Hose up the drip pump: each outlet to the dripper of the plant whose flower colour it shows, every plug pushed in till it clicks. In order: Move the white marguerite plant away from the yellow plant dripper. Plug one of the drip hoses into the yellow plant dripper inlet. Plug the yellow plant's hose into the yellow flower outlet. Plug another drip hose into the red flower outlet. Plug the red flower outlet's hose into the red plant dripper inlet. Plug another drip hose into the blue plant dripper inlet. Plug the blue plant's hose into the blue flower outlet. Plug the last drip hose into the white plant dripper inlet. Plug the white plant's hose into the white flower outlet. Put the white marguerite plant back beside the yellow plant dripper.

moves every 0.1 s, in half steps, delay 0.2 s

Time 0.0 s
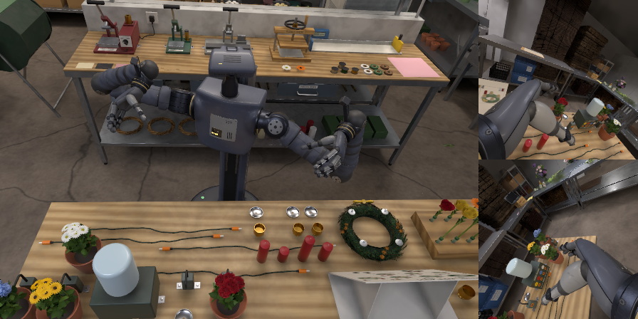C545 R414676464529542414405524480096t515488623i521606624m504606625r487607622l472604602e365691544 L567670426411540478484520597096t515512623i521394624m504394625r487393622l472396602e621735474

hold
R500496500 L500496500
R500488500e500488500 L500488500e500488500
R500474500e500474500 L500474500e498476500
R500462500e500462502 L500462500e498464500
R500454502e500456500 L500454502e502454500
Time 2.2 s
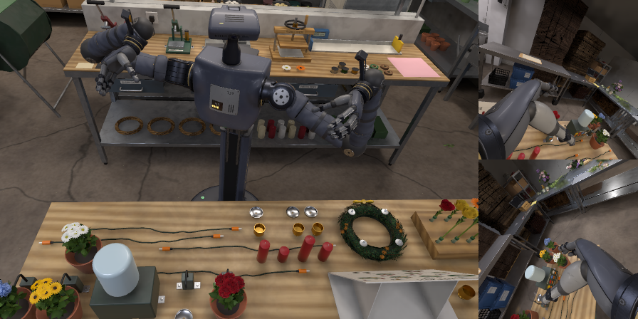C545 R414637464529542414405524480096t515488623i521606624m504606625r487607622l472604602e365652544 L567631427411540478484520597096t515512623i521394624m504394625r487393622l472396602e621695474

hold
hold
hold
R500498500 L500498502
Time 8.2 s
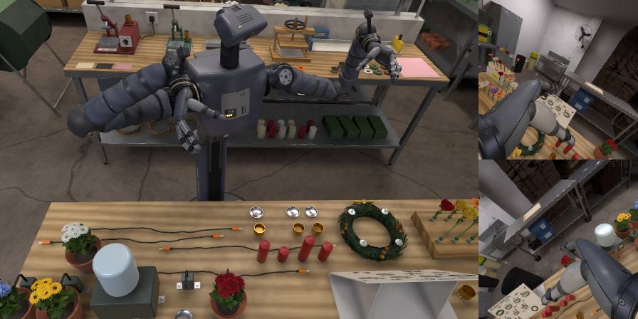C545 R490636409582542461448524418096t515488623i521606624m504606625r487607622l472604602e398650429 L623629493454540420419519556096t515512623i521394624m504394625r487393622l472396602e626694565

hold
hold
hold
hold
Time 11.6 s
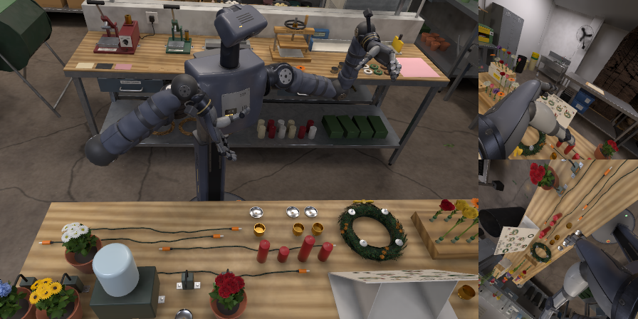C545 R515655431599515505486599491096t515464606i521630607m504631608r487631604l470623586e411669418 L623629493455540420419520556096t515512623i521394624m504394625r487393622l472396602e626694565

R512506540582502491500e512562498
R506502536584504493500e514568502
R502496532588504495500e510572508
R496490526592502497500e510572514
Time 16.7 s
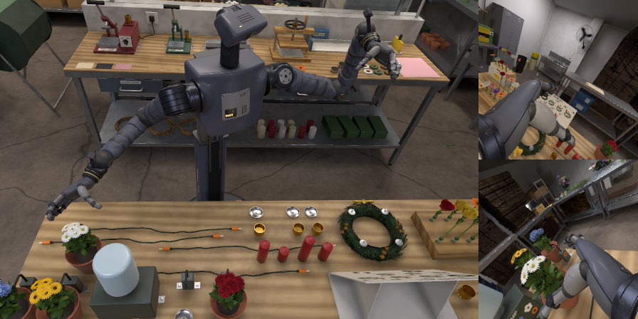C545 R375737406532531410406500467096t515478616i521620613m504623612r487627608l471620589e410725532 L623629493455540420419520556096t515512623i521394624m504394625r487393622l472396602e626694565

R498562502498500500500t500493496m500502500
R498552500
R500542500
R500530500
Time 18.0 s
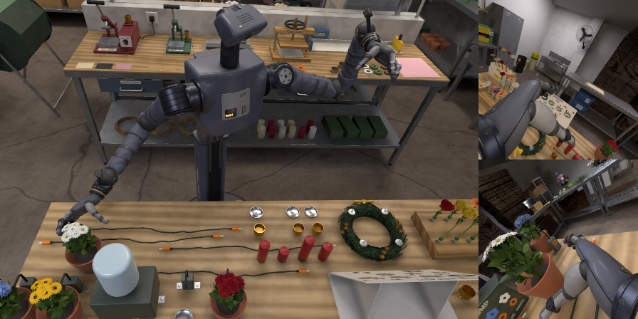C545 R375757404532530410406500467096t515467610i521625610m504626612r487627608l471621589e411728529 L623629493455540420419520556096t515512623i521394624m504394625r487393622l472396602e626694565

R518516448
R518518446
R516516450
R514514458
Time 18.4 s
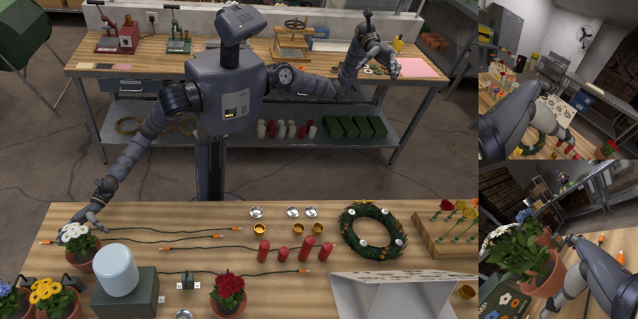C545 R379760393532531410406500467096t515467610i521625610m504626612r487627608l471621589e414736520 L623629493455540420419519556096t515512623i521394624m504394625r487393622l472396602e626694565

R512512466
R510510474
R508506482
R504504490
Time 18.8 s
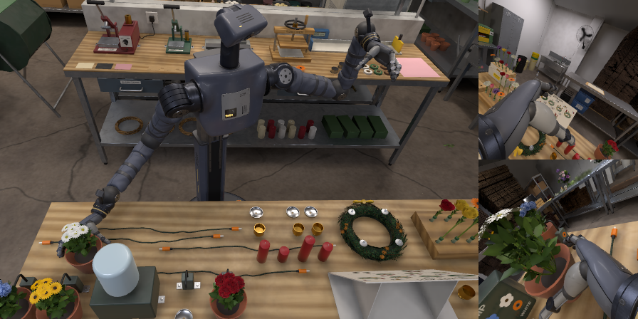C545 R381762387532531410406500467096t515467610i521625610m504626612r487627608l471621589e417740512 L623629493455540420419520556096t515512623i521394624m504394625r487393622l472396602e626694565

hold
hold
R498500500
Rt500501501i500497503m500496504r500495504l501495505
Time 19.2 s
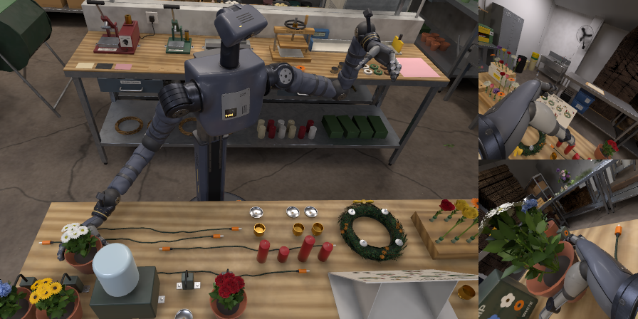C545 R382763386532531410406500467096t515467610i521625610m504626612r487627608l471621589e418741511 L623629493455540420419520556096t515512623i521394624m504394625r487393622l472396602e626694565

Ri500496503m500495504r500494504
Ri500496503m500495504r500494504l501495505
Ri500495504m500494504r500495504l500495505
Rm500495504r500496503l500495504
Ri500496503m500495503r500496503l500495504
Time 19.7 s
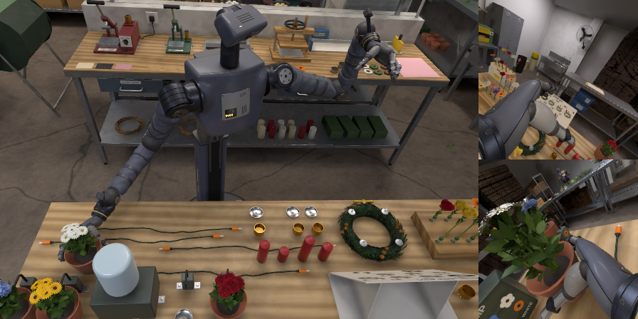C545 R381763386532531410406500467096t515468611i521622614m504621616r487621612l472615594e418741511 L623629493455540420419520556096t515512623i521394624m504394625r487393622l472396602e626694565

Ri500495503m500495503r500495503l500496503
Ri500495503m500495503r500495503l500496503
Ri500496503m500495503r500495503l500493505
Ri500496503m500495503r500496503
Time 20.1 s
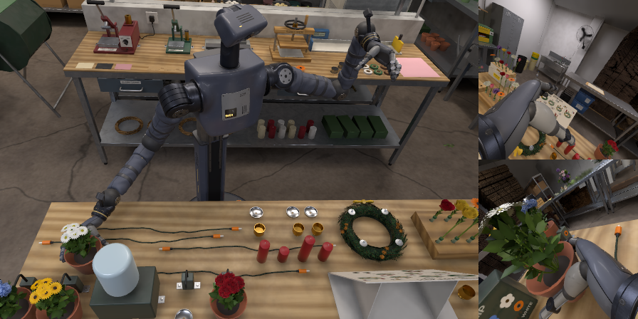C545 R381763386532531410406500467096t515468611i521616618m504615620r488615616l472609599e418741511 L623629493455540420419520556096t515512623i521394624m504394625r487393622l472396602e626694565

Ri500496503m500495503r500496503l500495503
Ri500494503m500495502r500495503
Ri500499500m500495501r500494502
Rm500495501r500494501
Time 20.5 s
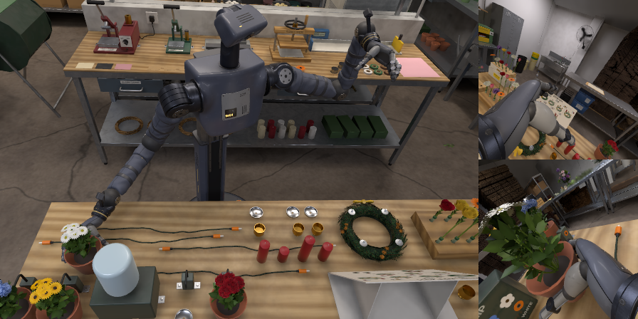C545 R381763386532531410406500467096t515468611i521612621m504609624r488610620l472602604e418741511 L623629493455540420419520556096t515512623i521394624m504394625r487393622l472396602e626694565

Rr500495500
Rm500493500r500495500
Rr500495500l500503498
Rt500501501m500499500r500501500
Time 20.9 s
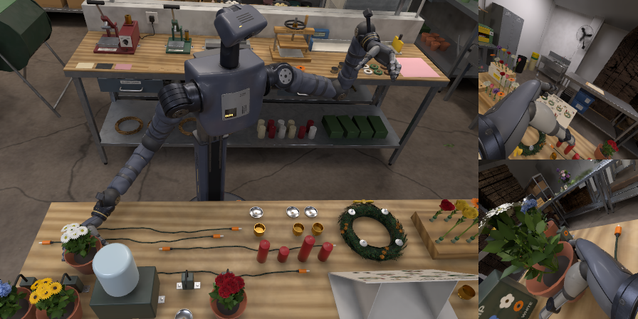C545 R381763386532531410406500467096t515468611i521612621m504603625r488602621l472601604e418741511 L623629493455540420419519556096t515512623i521394624m504394625r487393622l472396602e626694565

Rt500510506i500494502m500497501r500502500
Rt501520510i500488504m500494501l500502499
Rt501525511i500484504m500490501
Ri500486504m500488501
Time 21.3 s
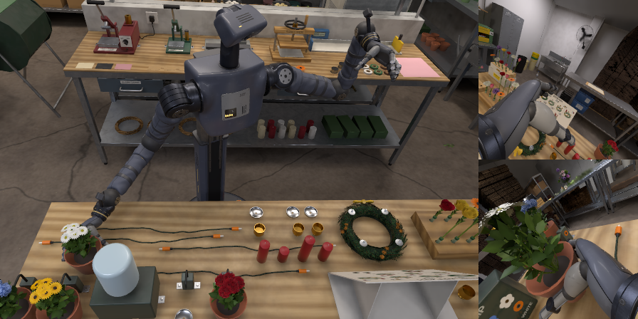C545 R381763386532531410406500467096t515472614i521610621m504602625r488602622l472604602e418741511 L623629493455540420419520556096t515512623i521394624m504394625r487393622l472396602e626694565

Rt500517505i500483505m500484500r500497500l500499501
Rl500498501
Ri500481505
Rt497513502l500498501
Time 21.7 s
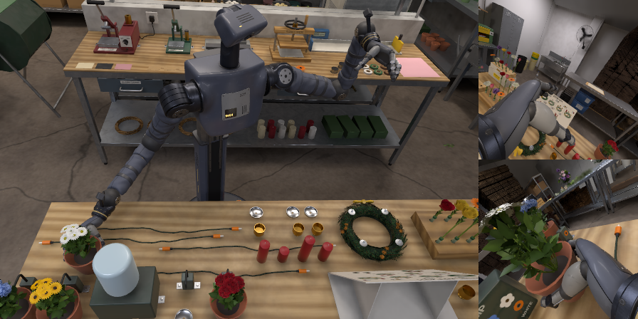C545 R381763386532531410406500467096t517485621i521608622m504601625r488600622l472604603e418741511 L623629493455540420419520556096t515512623i521394624m504394625r487393622l472396602e626694565

R500500500t497512502l500497501
hold
Rt496511502
hold
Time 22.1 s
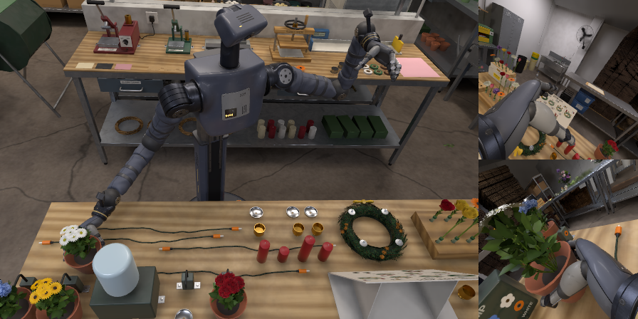C545 R381763386532531410406500467096t516485621i521607623m504601625r488600622l473598606e418741511 L623629493455540420419520556096t515512623i521394624m504394625r487393622l472396602e626694565

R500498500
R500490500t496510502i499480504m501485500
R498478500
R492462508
